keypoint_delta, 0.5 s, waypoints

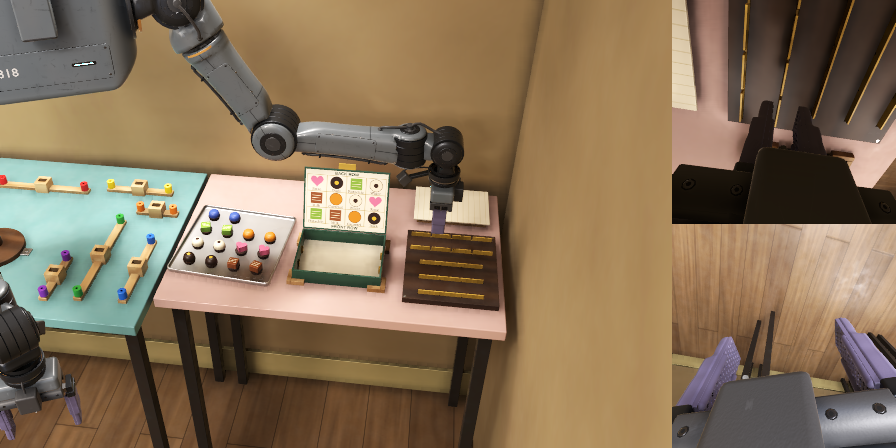R -481 1009 749, 0 100 0, -96 0 -29, 94. L 235 1038 1311, 0 100 0, -13 0 -99, 22. Base. Camera 1131, 0 62 78, 100 0 0

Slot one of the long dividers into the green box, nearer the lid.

R500500500 L534547496500500500500500500 B500500500
